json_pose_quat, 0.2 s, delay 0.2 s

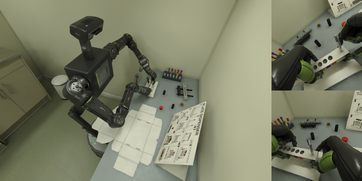R 379 225 71, 4 68 -73, 100 -4 1, 15, tips 16 27 124, 16 69 125, 6 45 62, -10 43 56, -22 42 51. L 383 325 75, 0 -10 -99, -100 6 -1, 16, tips 16 -25 124, 15 -67 125, 7 -45 63, -10 -43 56, -22 -42 51. Base. Camera 525 -574 897, -22 66 -72, 95 32 1
{"right": {"position": [0.379, 0.225, 0.071], "rotation": [0.248, -0.671, -0.646, -0.267], "gripper": 0.015, "thumb": [0.016, 0.027, 0.124], "index": [0.016, 0.069, 0.125], "middle": [0.006, 0.045, 0.062], "ring": [-0.010, 0.043, 0.056], "little": [-0.022, 0.042, 0.051]}, "left": {"position": [0.383, 0.325, 0.075], "rotation": [0.033, 0.685, -0.727, 0.039], "gripper": 0.016, "thumb": [0.016, -0.025, 0.124], "index": [0.015, -0.067, 0.125], "middle": [0.007, -0.045, 0.063], "ring": [-0.010, -0.043, 0.056], "little": [-0.022, -0.042, 0.051]}, "base": [0.000, 0.000, 0.000]}

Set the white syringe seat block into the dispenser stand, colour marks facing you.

{"right": {"position": [0.378, 0.216, 0.082], "rotation": [0.248, -0.671, -0.646, -0.266], "gripper": 0.024, "thumb": [0.016, 0.018, 0.124], "index": [0.016, 0.076, 0.125], "middle": [0.006, 0.045, 0.065], "ring": [-0.010, 0.042, 0.058], "little": [-0.021, 0.042, 0.051]}, "left": {"position": [0.383, 0.327, 0.088], "rotation": [0.034, 0.685, -0.727, 0.039], "gripper": 0.025, "thumb": [0.015, -0.017, 0.124], "index": [0.016, -0.075, 0.125], "middle": [0.007, -0.045, 0.065], "ring": [-0.010, -0.042, 0.058], "little": [-0.021, -0.041, 0.052]}}
